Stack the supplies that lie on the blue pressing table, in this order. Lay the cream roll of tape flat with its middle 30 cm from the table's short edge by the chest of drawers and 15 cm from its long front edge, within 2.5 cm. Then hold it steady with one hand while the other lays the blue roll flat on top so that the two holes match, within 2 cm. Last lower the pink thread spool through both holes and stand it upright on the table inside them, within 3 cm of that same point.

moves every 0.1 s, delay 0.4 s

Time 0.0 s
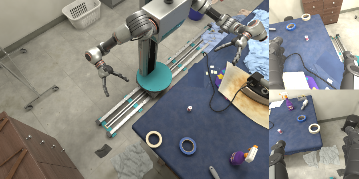C562 R469721370557548433423505437126t500425645i523574647m500574647r477574647e504641410 L644725427432552449450517585126t500576645i523426647m500426647r477426647e682748521

hold
B500497496
B500488485
B500477471
B501466457
B503456445
B505449437
B507445432
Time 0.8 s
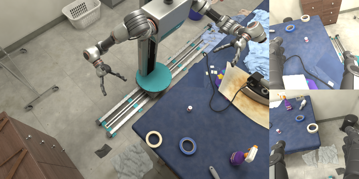C562 R463720371555548432421504439126t500425645i523574647m500574647r477574647e500641409 L639725423430551451452517586126t500576645i523426647m500426647r477426647e681748517

B510444429
B514445429
B516449433
B517455441
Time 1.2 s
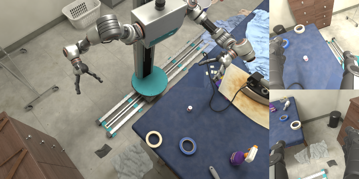C562 R422721373543548423411505454126t500425645i523574647m500574647r477574647e469641405 L604725393423552464468517593126t500576645i523426647m500426647r477426647e664748483

B516464450
B512473462
B508484475
B504494490
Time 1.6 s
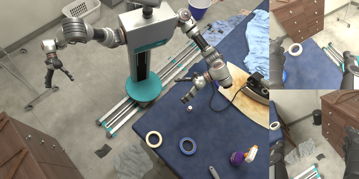C562 R376722381525548416404505474126t500425645i523574647m500574647r477574647e428641404 L559725362417552482489517598126t500576645i523426647m500426647r477426647e636747438

hold
hold
hold
hold
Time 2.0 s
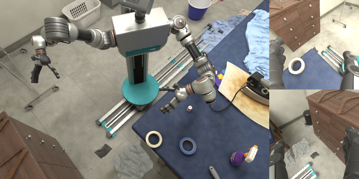C562 R356722388517548414401505484126t500425645i523574647m500574647r477574647e408641405 L536725350415552490499517599126t500576645i523426647m500426647r477426647e618747413

hold
hold
hold
hold
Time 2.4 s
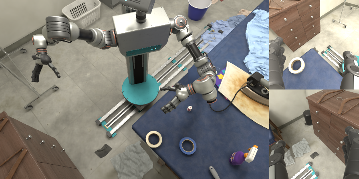C562 R358721389517548414401505484126t500425645i523574647m500574647r477574647e408641405 L538725351415552490499517598126t500576645i523426647m500426647r477426647e618748413

hold
hold
Ri500504498r500504498
Ri500513494r500513494
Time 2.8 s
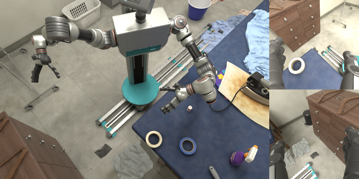C562 R358721388517548414401505484126t500425645i523574647m500574647r477574647e407641405 L538725351415552490499517598126t500576645i523426647m500426647r477426647e618748413

Ri500518490r500518490
Ri500519489r500519489
Ri500516489r500516489
Ri500512491r500512491
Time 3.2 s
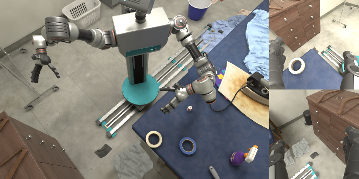C562 R358721388517548414401505484126t500425645i523576646m500574647r477576646e407641405 L537725351415552490499517598126t500576645i523426647m500426647r477426647e618748413

hold
hold
hold
Li500496498r500496498
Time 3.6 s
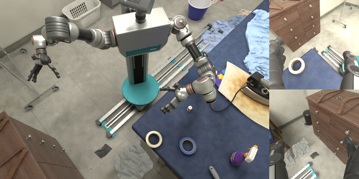C562 R358721388517548414401505484126t500424645i523598633m500574647r477598633e407641405 L537725351415552490499517598126t500576645i523426647m500426647r477426647e618748413

Li500487494r500487494
Li500481490r500481490
Li500477486r500477486
Li500485490r500485490
Li500490492r500490492
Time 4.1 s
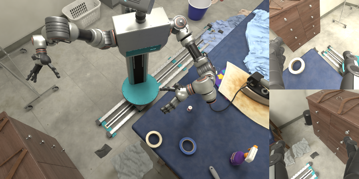C562 R358721388517548414401505484126t500424645i523603629m500574647r477603629e407641405 L537725351415552490499517598126t500576645i523424646m500426647r477424646e618748413

hold
hold
R505497505504498500500 L503502498501498500500t500498500m500502500
R510493510508497501500t500501500m500499500 L506505496501496499500t500496502i500499499m500507503r500499499
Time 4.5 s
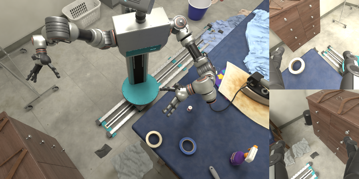C562 R358721388517548414401505484126t500424645i523603629m500574647r477603629e407641405 L537725351415552490499517598126t500576645i523400632m500426647r477400632e618748413

R516490515512495502500 L510508494501495499500t500486505i500501501m500523506r500501501
R519488518515493502500 L512509492502494499500t500496499i500498498m500503499r500498498
R520487519517493502500 L513510491503492499500t500499498
R520487519518493501500e530496492 L513512491503491499500t500502497m500494496
R520487519517493501500e531489504 L514512490502491498500t500499498m500500498
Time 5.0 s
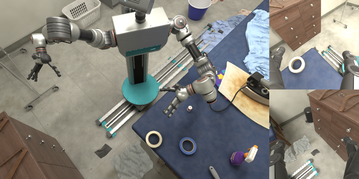C562 R360720391518553417402505482126t500425645i523603629m500573647r477603629e411640404 L538726350416553488496516599126t500574645i523399631m500428647r477399631e618748414

R520487520517493502500e531489506 L515511490502491498500t500496499m500504499
R520486520517493502500e530496498 L515512491503491498500t500494500m500505500
R520486519518493501500e529502492 L515512490503491499500m500505500
R520487518518493501500e529505491 L514513489503491499500t500497500m500505500
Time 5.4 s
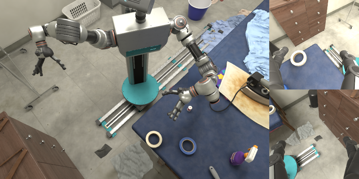C562 R369715399524572435404508474126t500426645i523603629m500573647r477603629e424638399 L544731346418555480485513598118t500569646i523400631m500434647r477400631e622749417

R521487517518493501500e528506491 L514512490503492498500t500495500m500505500
R521487518518493501500 L514511490503491498500t500497500m500505500
R521487519517494501500 L514511490502491498500t500495500m500506500
R520486518517494501500 L514512490502491498500t500497500
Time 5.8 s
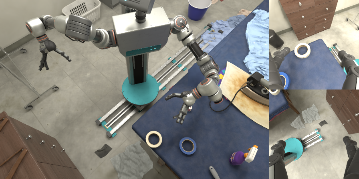C562 R378709409527587458406513468126t500426645i523603629m500573647r477603629e437636399 L551736341423557472472509596107t500564645i523400631m500439646r477400631e625750419

R520486517518494501500e527509494 L514512490503491498500t500495500m500506500
R521486517518494501500e527510495 L514512490503491498500t500494500
R521486517518494500500e527511494 L514512490503491499500t500492501i500500499m500516500r500500499
R522485516518494500500e526512494 L514512490503491499500t500500499i500498498m500502500r500498498
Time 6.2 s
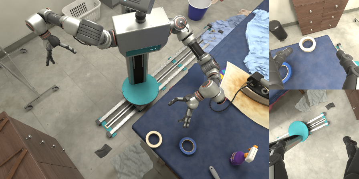C562 R387704417528595484409520463126t500426645i523603629m500573647r477603629e450639395 L557742336429561465460506591097t500560645i523400631m500446646r477400631e627750421

R522484516518494500500e526514494 L514512490502492498500t500497499i500497497m500503500r500497497
R523483514518495499500e525515495 L514512490502492498500t500492499
R524483513519496498500e525515496 L514512490503491498500t500495500i500497497m500511499r500497497
R526482512519496498500e525517496 L514512490503491498500t500499500i500496496m500502500r500496496
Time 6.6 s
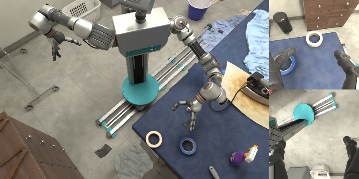C562 R396697426526596512412529462126t500426645i523603629m500573647r477603629e462644393 L564747332436564458447503585083t500554645i523400632m500454646r477400632e629750423

R528481509518497498500e524525490 L514512490503491498500t500496500m500504500
R532479505518499497500e519538479 L514512490503491499500t500490500
R535478501519500496500e514548473 L514512489502491499500t500494500i500497497m500512499r500497497
R538477493518501495500e511553473 L513513489502491498500t500501500i500496496m500502500r500496496
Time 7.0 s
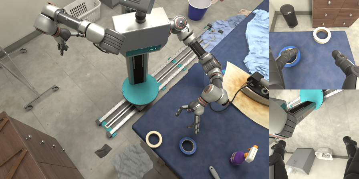C562 R407690433525589539415539465126t500426645i523603629m500573647r477603629e474650391 L570753327443568453437501578073t500549645i523402633m500459646r477402633e630750424

R540476486517502494500e508552477 L513512490503491498500t500497500i500495496m500504500r500495496
R536479482513503495500e502547480 L511510491503492498500t500495500
R530482480510504496500e474561467 L510510492502493498500t500490500
R529483477508504495500e438582455 L510510492502493499500t500495500m500502500
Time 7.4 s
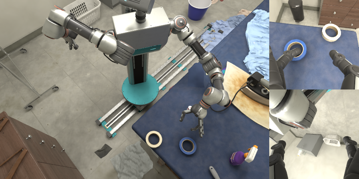C562 R421680436526574562417550475126t500426645i523603629m500573647r477603629e484665383 L576758322451571449427499568061t500543645i523402633m500464646r477402633e630749424

R531485469507505495500e414583462 L510512490502492499500t500495500e499500499
R534491463505505495500e408567478 L510513489503492498500t500498500m500503500e497499497
R537499462502506494500e412549492 L512513490503491498500t500492499i500501501m500512498r500501501
R537509465498506493500e421535502 L512513491503491498500t500497500i500499499m500500501r500499499
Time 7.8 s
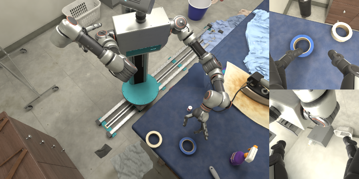C562 R437670430532559574420559488126t500426645i523603629m500573647r477603629e482689372 L582763318460574446419499559054t500539645i523399631m500468646r477399631e630749423

R533522468493505494500e431526508 L511514490502491498500m500497501
R529532470490505495500e441521511 L510516489502491498500
R525537472489504496500e451515512 L510517490503491498500i500498498r500498498
R523538473487503497500e460510512 L509515490503491498500
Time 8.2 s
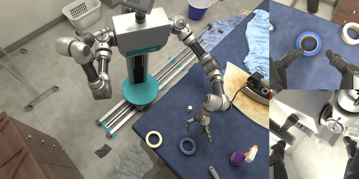C562 R452666415540552576424564496126t500426645i523603629m500573647r477603629e446718361 L587769313468577445412498548045t500534645i523399630m500472646r477399630e629748422

R523538473486502498500e469507511 L508516490503492498500
R522538472486501499500e477505509 L506516491502492499500
R521538471486500499500e480504508 L504515492502492499500
R520538470485500499500e479499508 L502513493502494499500
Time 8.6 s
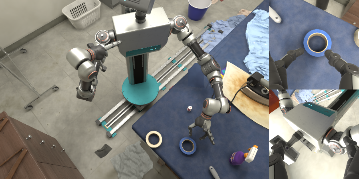C562 R466679401547558567428569491126t500426645i523603629m500573647r477603629e421727365 L592776309478580444406499535045t500533645i523399631m500470647r477399631e626748419

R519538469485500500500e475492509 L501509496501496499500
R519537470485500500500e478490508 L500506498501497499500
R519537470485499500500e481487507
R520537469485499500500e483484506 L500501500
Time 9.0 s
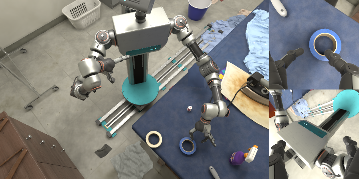C562 R476696389548569554429567478126t500426645i523603629m500573647r477603629e411730369 L595783305486583445403499523046t500533645i523399631m500470647r477399631e622748416

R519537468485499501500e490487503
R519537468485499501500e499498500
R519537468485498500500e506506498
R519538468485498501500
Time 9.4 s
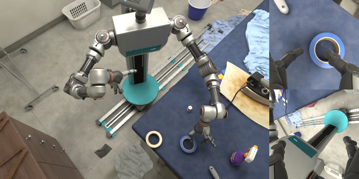C562 R485713375547579539429560462126t500426645i523603629m500573647r477603629e402726372 L595786303489584446402500519046t500533645i523399631m500470647r477399631e620748415

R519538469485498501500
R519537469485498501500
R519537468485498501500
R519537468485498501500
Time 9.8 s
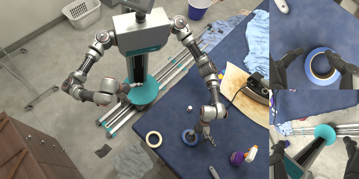C562 R494730361545587522430549448126t500426645i523603629m500573647r477603629e402725372 L595786303490584446402500519046t500533645i523399631m500470647r477399631e621748415

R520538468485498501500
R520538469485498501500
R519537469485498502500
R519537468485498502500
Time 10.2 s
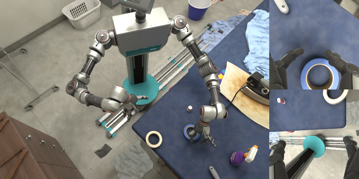C562 R502747347542591505431535436126t500426645i523603629m500573647r477603629e407729371 L595786303490584446402500519046t500533645i523399631m500470647r477399631e621748415

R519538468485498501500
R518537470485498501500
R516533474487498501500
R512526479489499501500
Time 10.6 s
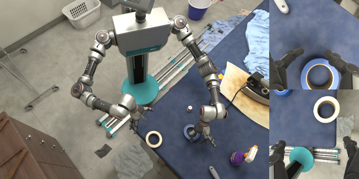C562 R511764332540591487434519428126t500426645i523603629m500573647r477603629e414734369 L595786303490584446402500519046t500533645i523399631m500470647r477399631e621748415

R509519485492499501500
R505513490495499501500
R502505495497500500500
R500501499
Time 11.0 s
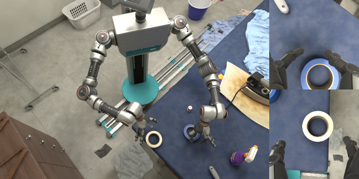C562 R519780319538588471436502423126t500426645i523603629m500573647r477603629e421740369 L595786303490584446402500519046t500533645i523399631m500470647r477399631e621748415

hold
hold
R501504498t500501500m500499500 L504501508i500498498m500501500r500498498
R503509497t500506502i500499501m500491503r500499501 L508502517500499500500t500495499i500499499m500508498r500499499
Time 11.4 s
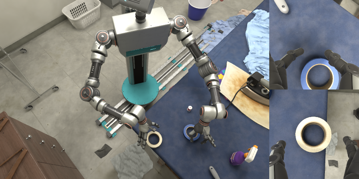C562 R521786314537586464437495422126t500426645i523603629m500573647r477603629e424742369 L595786303490584446402500519046t500533645i523399631m500470647r477399631e621748415

R505513497t500502500i500499500m500498500r500499500 L512502527500498500500t500498500i500498498m500503500r500498498
R505515497t500505502i500499501m500492502r500499501 L515503534500498500500t500495500m500504500
R505517496t500512503i500497503m500482503r500497503 L517509537
R505518496t500501500i500502498m500499500r500502498 L516515533500499500500t500498500m500501500
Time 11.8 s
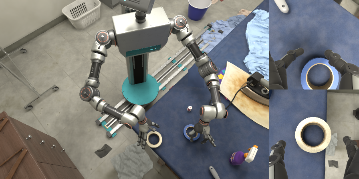C562 R521787314537585464437495423126t500426645i523603629m500572647r477603629e424742369 L596786305490584446402500519045t500533645i523399631m500470647r477399631e622748416

R504515496t500496498m500509497 L509522516t500495499i500499499m500509498r500499499
R503511496t500496497m500509496 L503527499501499501500t500498500i500498498m500502500r500498498
R502509497t500499499i500501499m500500499r500501499 L499523493t500496501m500502501
R501507498t500508501i500496503m500487502r500496503 L499515494t500495499m500506499
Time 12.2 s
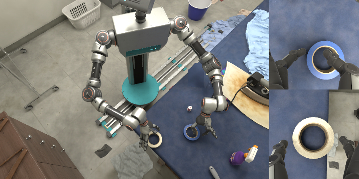C562 R524793312537585464437495423112t500432647i523600631m500562649r477600631e427745369 L602788319491583446401501516036t500528645i523400631m500475646r477400631e633752429

Rt500500499i500501499m500501499r500501499 L500506498t500499500i500497497m500500501r500497497
R500501500t500499499m500505499 L500501500t500496499m500505499
R500500500t500497499m500507498 Lt500500501i500496496m500497501r500496496
Rt500502499i500501499m500499499r500501499 Lt500499500i500496497m500502500r500496497
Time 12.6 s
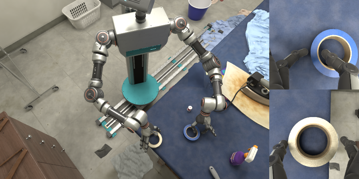C562 R525799311537585464437495423118t500431646i523602630m500566647r477602630e429747370 L605799321492584446401500515029t500525645i523401632m500478646r477401632e634756432

Rt500509500m500491500 Lt500496501m500504501
Rm500498501
Rt500506501i500498502m500492502r500498502 Lt500496500m500505500
Rt500512502i500495504m500478503r500495504 Lt500495500m500506500
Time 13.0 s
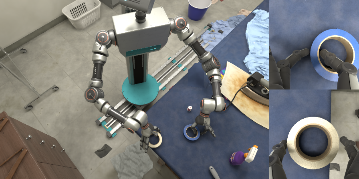C562 R525800311537585464437495423117t500431645i523602629m500566647r477602629e429748370 L604800321492584446401500515023t500522644i523401632m500482646r477401632e633757432

Rt500519502i500494505m500464501r500494505 Lt500495500m500501500
Rt500520502i500494505r500494505 Lt500497499m500506498
Rt500522502i500494505m500467500r500494505 Lt500490496i500504503m500517492r500504503
Ri500493505r500493505 Lt500484492i500506505m500527485r500506505
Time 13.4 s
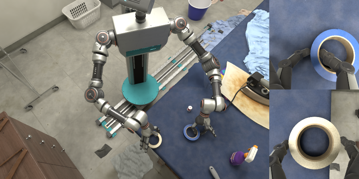C562 R525800311537585464437495423109t500437645i523602629m500564647r477602629e429748370 L604800321492584446401500515016t500519645i523398629m500485647r477398629e633757432

Ri500493504r500493504 Lt500482491i500506505m500529484r500506505
R500499501i500493504r500493504 L500498500t500482492i500506505r500506505
R503490504500498500500i500493504r500493504 L500491500i500506505r500506505
R507481509500496500500i500493504r500493504 L500483500500501500500t500485494i500507505m500525488r500507505e502497499
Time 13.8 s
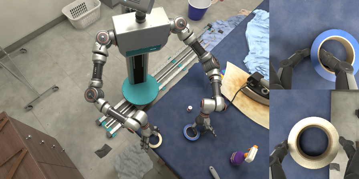C562 R525800311537585464437495423106t500437645i523595635m500560648r477595635e429748370 L604800321492584446401500515013t500517645i523399630m500487647r477399630e633757432

R516480520500494500500i500493504r500493504 L501475500500502500500t500490496i500507504m500517493r500507504
R526483533500491500500i500493503r500493503 L501470501500502500500t500492497i500505503m500515494
R532490539500490500500 L501474501500502500500t500489496i500505503m500518492r500505503
R533496541500490500500 L501482501500502500500t500487495i500506504m500521491r500507504
